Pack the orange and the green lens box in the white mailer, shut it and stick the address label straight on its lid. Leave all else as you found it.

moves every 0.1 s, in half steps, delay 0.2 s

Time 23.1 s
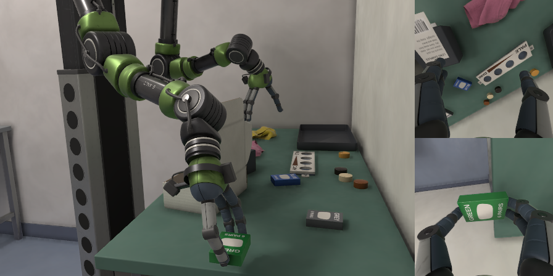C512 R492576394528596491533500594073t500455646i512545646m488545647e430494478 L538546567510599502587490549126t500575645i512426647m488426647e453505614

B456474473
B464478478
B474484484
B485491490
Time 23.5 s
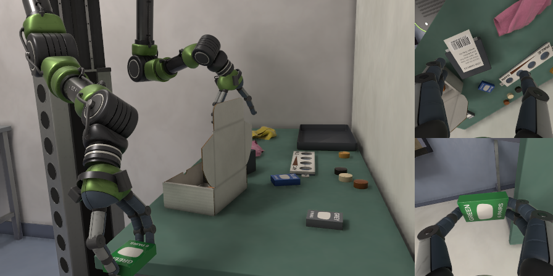C512 R454576392527596488540500591073t500455646i512545646m488545647e400493480 L515546560511599502590490542126t500575645i512426647m488426647e435505614

hold
hold
hold
hold
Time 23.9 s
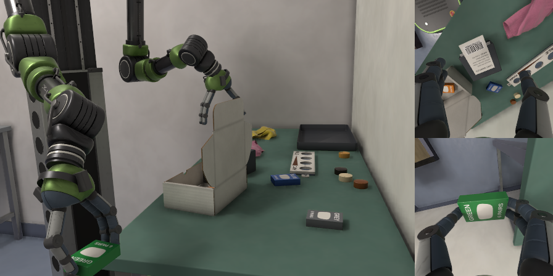C512 R447576392527596488542500591073t500455646i512545646m488545647e394493481 L510546559510599501591490540126t500575645i512426647m488426647e431505614

hold
hold
hold
hold
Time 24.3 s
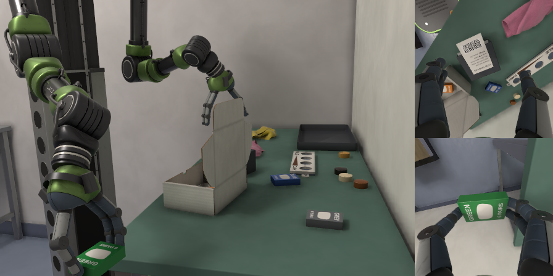C512 R448576391527596488542500591073t500455646i512545646m488545647e394494482 L511546559510599501591490540126t500575645i512426647m488426647e431505614

hold
hold
hold
hold
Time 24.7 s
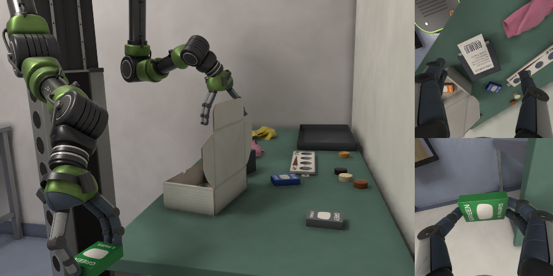C512 R448576391526596488542500591073t500455646i512545646m488545647e394493481 L511547559510599501591490540126t500575645i512426647m488426647e431505614

hold
R507498522502498502500 L505496490496504500500t500498500i500502500m500502500
R519498545502496504500 L511494479492510501500t500490500i500510500m500510500
R535498578505494508500 L520490463488516501500t500488500i500512500m500512500
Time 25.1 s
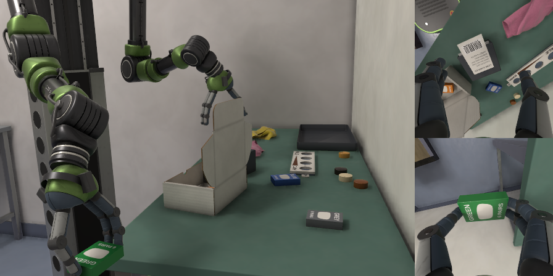C512 R448576392526596488542500591073t500455646i512545646m488545647e394494482 L511546558510599501591490540126t500575646i512426647m488426647e431505614

R545496605505492510500 L523488455484520503500t500489500i500511500m500511500
R550492624507490513500 L525486450482522503500t500489500i500511500m500511500
R547490633507490513500 L526486448480524503500t500489500i500511500m500511500
R543486637507488513500 L526486448480524501500t500489500i500511500m500511500
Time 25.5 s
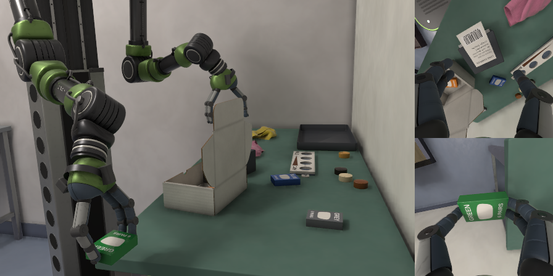C512 R454576407522597492538499592073t500455646i512545646m488545647e394497490 L514545551509599493595494531103t500561646i512441647m488441647e433506611

R539484639507488511500 L524484447480524501500t500489500i500511500m500511500
R535480639507486511500 L523484449480524501500t500489500i500511500m500511500
R533478640505486508500 L521486451480524503500t500489500i500511500m500511500
R529476640505484508500 L521486453480524503500t500489500i500511500m500511500
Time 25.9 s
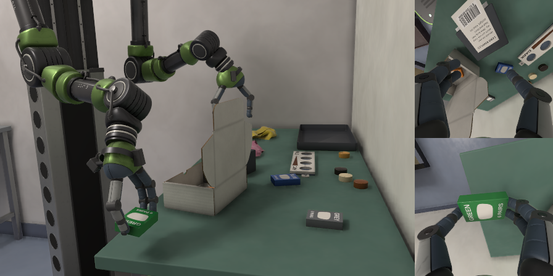C512 R461574429516599496532499595073t500455646i512545646m488545647e392501501 L518543543506598481598498518076t500547646i512454647m488454647e436507608

R529474640506482506500 L521486455482524501500t500489500i500512500m500512500
R531470638504478504500 L519486457482524501500t500488500i500512500m500512500
R535468637504476500500 L519486459482524501500t500488500i500512500m500512500
R543466631502472498500 L517488461482524503500t500488500i500512500m500512500
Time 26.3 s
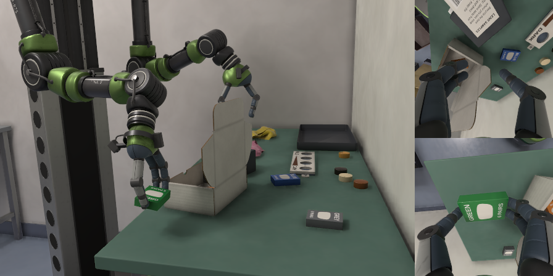C512 R466570451512599499523498597073t500455646i512545646m488545647e388504510 L522541535501596471600500505049t500534646i512468647m488468647e439507604

R554466624500470494500 L516488463482524503500t500493498i500506499m500506499
R567466611499468488500 L516490463482522501500t500496500i500503500m500503500
R576468599499466486500 L516492465482522501500t500494499i500504499m500504499
R578472589499468484500 L514492471484518501500t500488496i500510497m500510497
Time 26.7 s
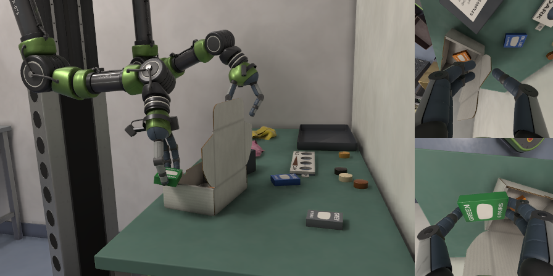C512 R474564471514599501507498600073t500455646i512545646m488545647e385505515 L525539528495592462600501492028t500523645i512478647m488478647e442507601

R577476585499468482500 L512492477486516501500t500497499i500503499m500503499
R569484579499472482500 Lt500503501i500499501m500499501
R561494574499474484500
R550506563499478486500
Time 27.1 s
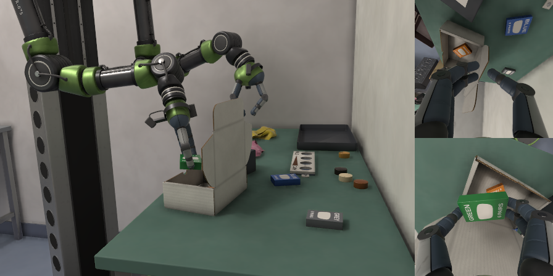C512 R487561486522597504489499599073t500455646i512545646m488545647e387505518 L527538524491589455598501482018t500517644i512482645m488482645e445507600

R537520553501482490500
R522528534501488492500
R511530519
R503522508
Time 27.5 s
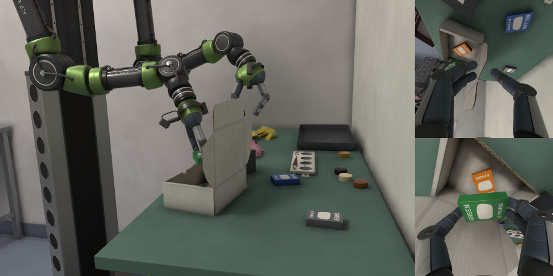C512 R494563495528596506479500598073t500455646i512545646m488545647e389504519 L527538524491589455598501482023t500520645i512480647m488480647e445507600

hold
hold
hold
hold
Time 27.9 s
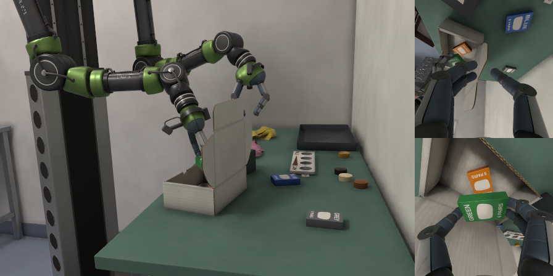C512 R495566496529596506477500597073t500455646i512545646m488545647e389504519 L527538523491589455598501482023t500521645i512480647m488480647e445507600

hold
hold
L496500498
hold
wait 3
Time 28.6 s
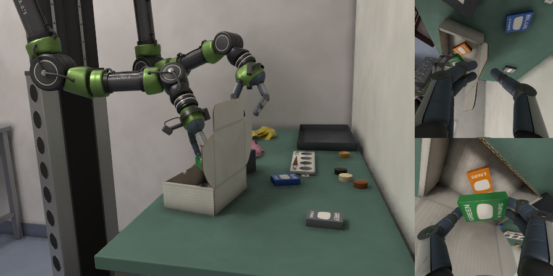C512 R495566496529596506477500597073t500455646i512545646m488545647e389504519 L527538523491589455598501482023t500521645i512480647m488480647e445507600

R496504500
R496514498
R494532498500502500500
R494548498
R494562498
R496566500500502500500
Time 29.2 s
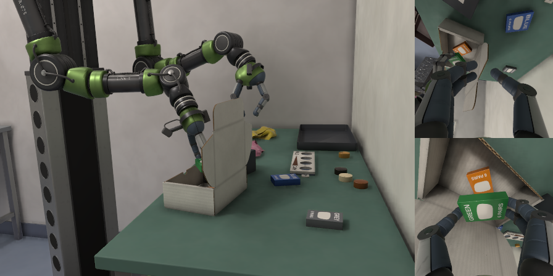C512 R494569495529596506478500598073t500455646i512545646m488545647e389504519 L527538523491589455598501482023t500521645i512480647m488480647e445507600

R496560500
R496548502
R498532500
R498518500
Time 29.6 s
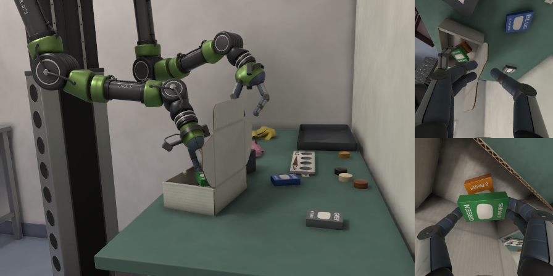C512 R494579495528596506479500598073t500455646i512545646m488545647e392504519 L527538523491589455598501482023t500521645i512480647m488480647e445507600

R498508500 L496498502
Rt500507500i500494500m500494500
Rt500502500i500498500m500498500
Rt500499500i500501500m500501500
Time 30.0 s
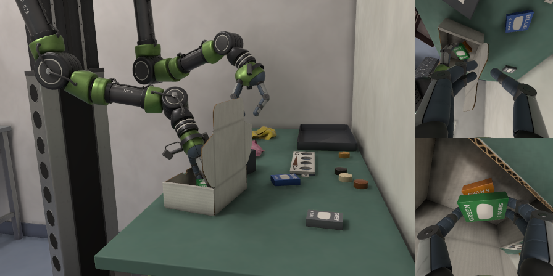C512 R494583495529596506479500598073t500455646i512545646m488545647e392503519 L527538523491589455598501482023t500521645i512480647m488480647e445507600

Rt500498500i500502500m500502500 L498498500
Rt500497500i500504500m500503500
Rt500496500i500504500m500504500
hold
hold
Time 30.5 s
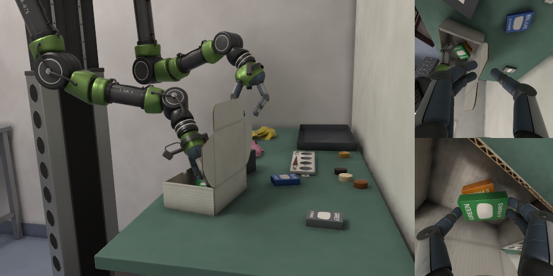C512 R494583495529596506479500598081t500450646i512549647m488549647e392503519 L527538523491589455598501482023t500521645i512480647m488480647e445507600

hold
R498482500
R498464500
R498434500
R496414500
R493414491502498502500
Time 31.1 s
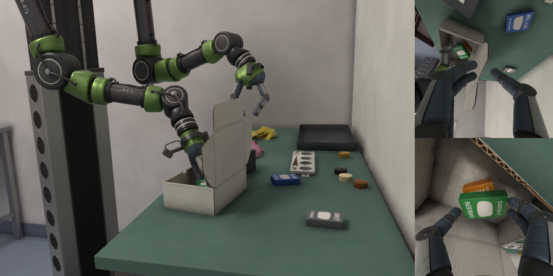C512 R494580495529596506479500598084t500449646i512550647m488550647e391504519 L527538523491589455598501482023t500521645i512480647m488480647e445507600

R487428481502496504500t500504500i500496500m500496500
R480442463504492506500t500512500i500488500m500488500
R472452446504488506500i500488500
R461460427504484506500t500511500i500488500m500488500
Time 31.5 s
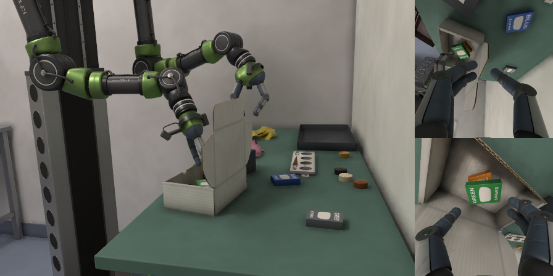C512 R493567493527596507478499597080t500451646i512548647m488548647e388504518 L527538523491589455598501482023t500521645i512480647m488480647e445507600

R450466412504482506500t500512500i500488500m500488500
R442470402502478506500t500512500i500488500m500488500
R439472394500476504500t500512500i500488500m500488500
R447470398500474500500t500505500i500496500m500496500
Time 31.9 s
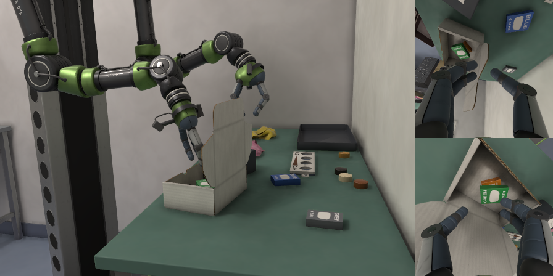C512 R487561482523597511469496595050t500466646i512533647m488533647e385505516 L527538523491589455598501482023t500521645i512480647m488480647e445507600

R460468405502472496500t500505499i500497499m500496499
R479462420505470492500t500504500i500497500m500496500
R497456432507470490500t500505500i500495500m500495500
R514450443509470487500m500496500
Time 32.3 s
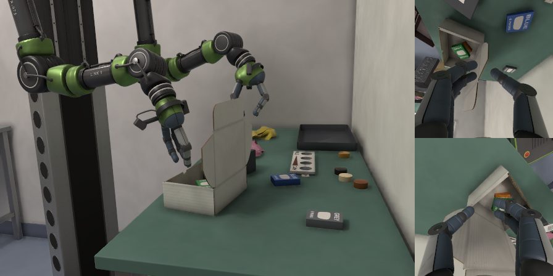C512 R479556466521597516456495590033t500475645i512525646m488525646e383505512 L527538523491589455598501482023t500521645i512480647m488480647e445507600

R527446454509470483500i500499500m500499500
R541440463509468479500t500505498i500497499m500496499
R548436469510470477500t500500499i500498500m500499500
R546438477509474479500t500499500i500499500
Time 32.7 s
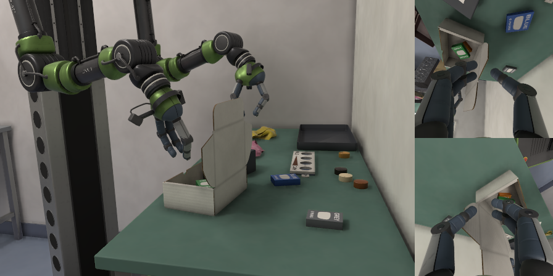C512 R482548457525594525441494580025t500479646i512522646m488521647e388503506 L527538523491589455598501482023t500521645i512480647m488480647e445507600

R537448484507480482500
R525466492505486488500
hold
hold
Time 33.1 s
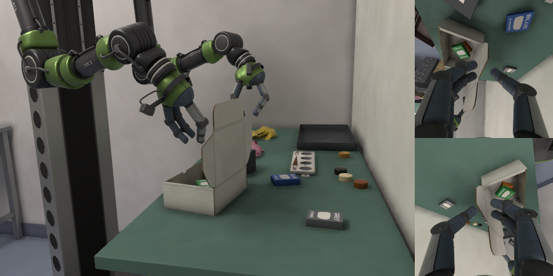C512 R489539453531589533430498571024t500479645i512520646m488520646e393501500 L527538523491589455598501482023t500521645i512480647m488480647e445507600

hold
hold
R500502504 L498502498500502500500
R504508506 L500508494500506502500
R507518513 L501518488500508502500
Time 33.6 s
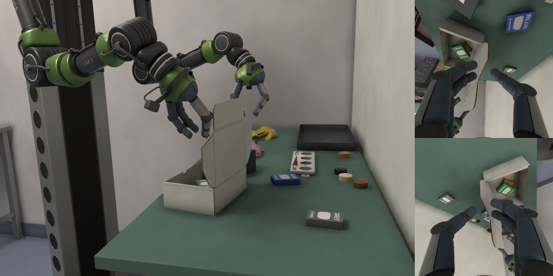C512 R490538453531589534428499569024t500479645i512520646m488520647e393500500 L527538523491589455598501482023t500521645i512480647m488480647e445507600

R513528515502498500500 L501528482500510502500
R515536519 L497536478498510502500
R515540519 L495540478
R515540519 L493540480500504500500
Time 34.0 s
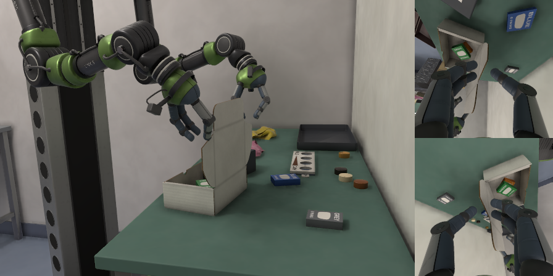C512 R492541454531588535428498569024t500479645i512520646m488520647e394500500 L527541521488588455597502477023t500521645i512480647m488480647e447507598

R511538517t500504500i500497500m500496500 L493536482t500496500i500504500m500504500
R509530515i500496500m500495500 L493528485i500505500m500505500
R505520510t500504500i500496500m500495500 L495520490t500495500i500505500m500505500
Rt500504500i500496500m500495500 Lt500495500i500505500m500505500
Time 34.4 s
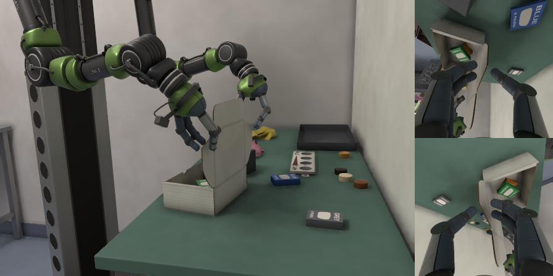C512 R495548457531588535427498569021t500481645i512519646m488519647e395500501 L527548517486588455597502475020t500519645i512482647m488482647e448507598

R500504502t500504500i500496500m500495500 Lt500495500i500505500m500505500
Rt500504500i500496500m500495500 L498502500t500495500i500505500m500505500
Rt500504500i500496500m500495500 Lt500495500i500506500m500506500
Rt500504500i500496500m500495500 Lt500495500i500506500m500506500
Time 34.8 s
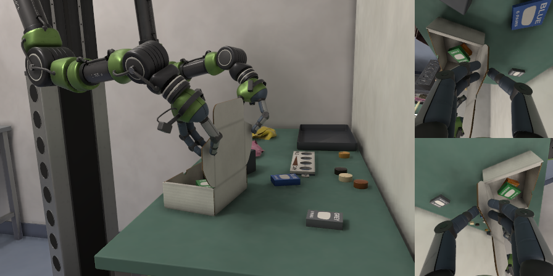C512 R495550458531588535427498569011t500485645i512514646m488513647e395500501 L526550516486588455597502475008t500513645i512488647m488487647e448507598

Rt500504500i500496500m500495500 L498498502t500500501i500506500m500501500
Rt500499500i500496500m500500499 Lt500497498i500502498m500504498
Rt500499500i500496500m500500499 Lt500490495i500506497m500509496
R498498502500506500500i500496500 L496498502500496500500t500484492i500509495m500513494
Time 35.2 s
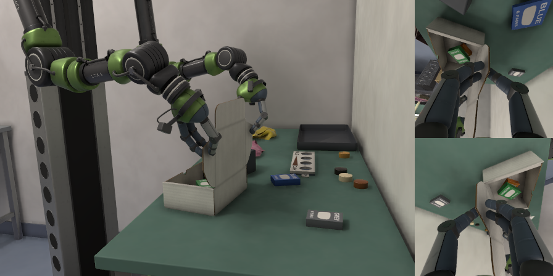C512 R495550458531588535427498569004t500489646i512510646m488510647e395500501 L526550516486588455597502475002t500511646i512494647m488490648e448507598

R496498504500512500500t500503499i500499499m500497499 L494498502500488500500t500484492i500510495m500514494
R491498507498524500500t500510496i500495497m500492497 L490498503500476500500i500511495
R487498509498534500500t500515493i500491496m500487495 L486498505500466500500m500514494
R487498513498542500500t500516492i500490495m500486494 L484498507500456498500
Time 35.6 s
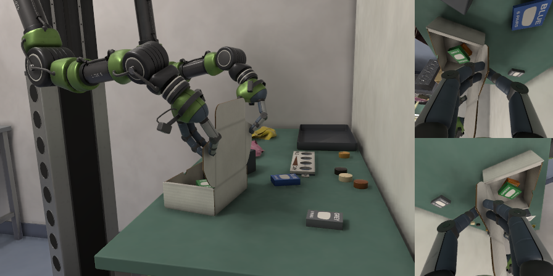C512 R495550458532588534430498572003t500488645i512506646m488510647e394501502 L526550516488588455598502478000t500508644i512495646m488491647e446507598

R487498513500546500500m500486494 L482498507500452498500
R487498513500548500500t500514493i500492496m500486494 L482498503500450498500
R487498515500550502500 L482498503500450500500
R489498515498550502500 L482496501500448500500
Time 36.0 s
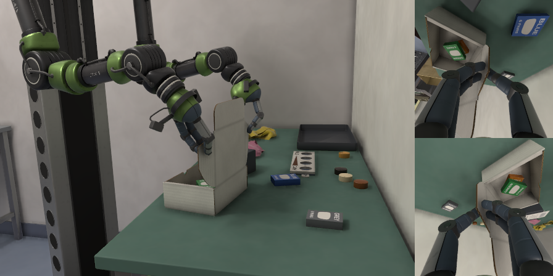C512 R493550460539589526448498585000t500491644i512504644m488509646e389503507 L524550517499589454600502501000t500508645i512495645m488491647e443507601

R491496517498550500500 L480498499502448500500
R491498519500550500500 L478498499502448500500i500509496m500515493
R491498521502550500500 L478498497500448500500
R493496522506550500500 L478498495498448504500
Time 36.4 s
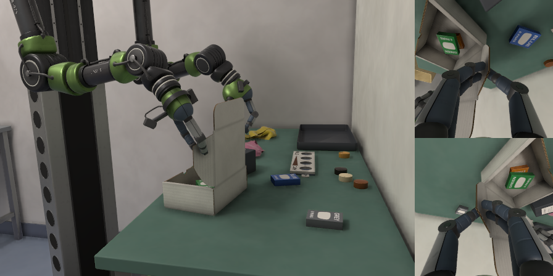C512 R492550462544589514473498596000t500491644i512504644m488509646e386504512 L521550517511589456596502529000t500508645i512495645m488491647e442507603

R494496524510550501500 L478498493495450508500
R498498524518546499500 L479498489491452511500
R498500524522544497500 L479498489487454515500
R496502526525540492500 L477500488481458517500
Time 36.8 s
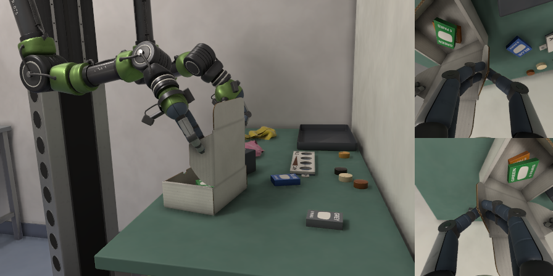C512 R491550465546589505500495600000t500491644i512504644m488508646e386505514 L518550517522589459584505555000t500508645i512495646m488492646e443507601

R492504528523538483500 L475502490475460514500
R488506529520536475500 L470504492472464506500
R484508529516534469500 L468506496468466498500
R482510529512532465500t500513494i500489495 L466510498464466492500
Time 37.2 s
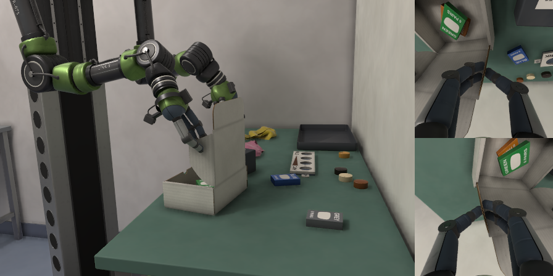C512 R490550468552585504522482596000t500491644i512505645m488507646e384505515 L515550515525586456568517572000t500508644i512494646m488492646e443507601

R480514529509528462500 L466512500463470487500
R476520528501522460500 L464518504465476480500i500512494m500513494
R472526526493514457500 L463522508468484474500
R468530524485508457500 L461528511470490466500
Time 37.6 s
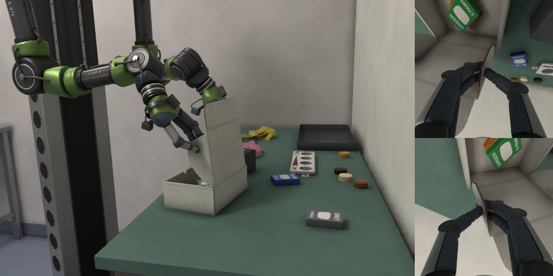C512 R488551472567574498534471590000t500492644i512506645m488507646e374507519 L510552515538575447555528579000t500507644i512493646m488493646e439507608

R466534524481502455500 L461530513471496460500
R466536522479500455500 L463534516473500458500
R466540522479498455500 L465538516475502456500
R471544520477498454500t500512495i500488494 L467542514475502456500
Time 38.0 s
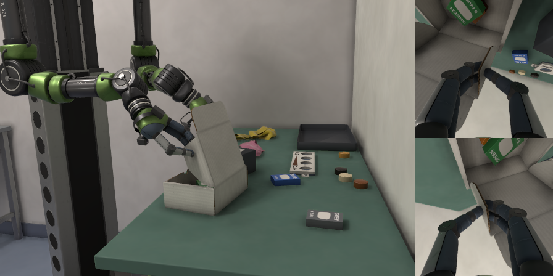C512 R484555475582556489532471590000t500492644i512506645m488507646e361507523 L505555516555557440555530578000t500507644i512493646m488492647e437505618

R473546520477498454500 L467544512475504454500
R477550518477498456500 L471546512475504454500
R479552517479496458500 L475548510477504456500
R479552511476490464500 L481550513483508459500
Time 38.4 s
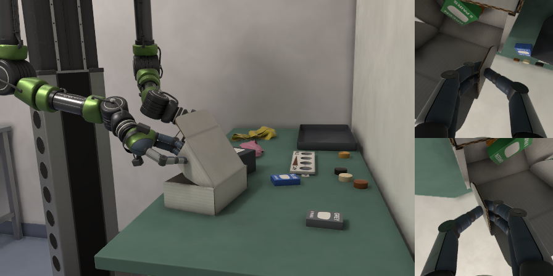C512 R479561477593532482526476594000t500492644i512505645m488508647e355506525 L501561519567534433562525574000t500507644i512493646m488492647e440505621

R482550507478484474500 L485548513492512463500
R488532503481484485500 L491532511498512474500t500487494i500513494
R496510502490490495500 L498510506503510486500
R502486498498496506500 L504484500506504500500
